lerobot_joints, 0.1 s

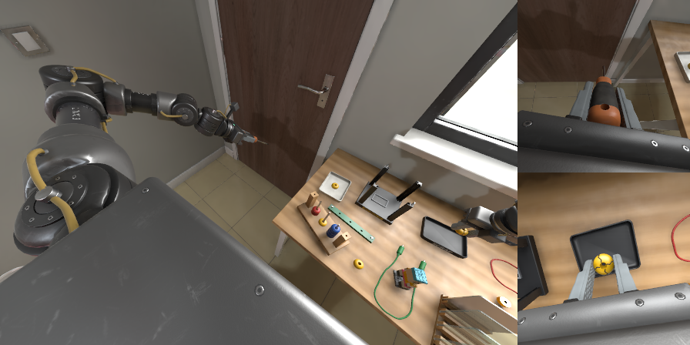R joints 79 39 -83 68 -73 -15 -63, 662 -376 91, 26 -1 -96, -3 -100 0, 29. L joints 98 77 -121 116 -19 -19 -85, 553 415 160, 70 -25 -67, -34 -94 0, 32. Torso joints 717. Base. Camera 111 44 646, 50 36 -79, 59 -81 0
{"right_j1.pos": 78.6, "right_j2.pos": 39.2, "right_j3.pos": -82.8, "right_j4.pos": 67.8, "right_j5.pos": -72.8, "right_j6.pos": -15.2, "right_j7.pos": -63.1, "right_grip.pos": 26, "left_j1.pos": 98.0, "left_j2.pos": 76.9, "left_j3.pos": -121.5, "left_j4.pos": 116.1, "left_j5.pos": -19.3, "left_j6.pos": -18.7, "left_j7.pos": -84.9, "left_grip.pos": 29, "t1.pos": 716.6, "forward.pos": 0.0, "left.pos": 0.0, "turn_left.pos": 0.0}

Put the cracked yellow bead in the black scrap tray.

{"right_j1.pos": 78.1, "right_j2.pos": 38.9, "right_j3.pos": -83.0, "right_j4.pos": 67.1, "right_j5.pos": -72.0, "right_j6.pos": -15.3, "right_j7.pos": -63.6, "right_grip.pos": 22, "left_j1.pos": 97.9, "left_j2.pos": 76.9, "left_j3.pos": -121.5, "left_j4.pos": 116.1, "left_j5.pos": -19.1, "left_j6.pos": -18.7, "left_j7.pos": -85.0, "left_grip.pos": 0, "t1.pos": 716.6, "forward.pos": 0.1, "left.pos": 0.0, "turn_left.pos": 0.0}
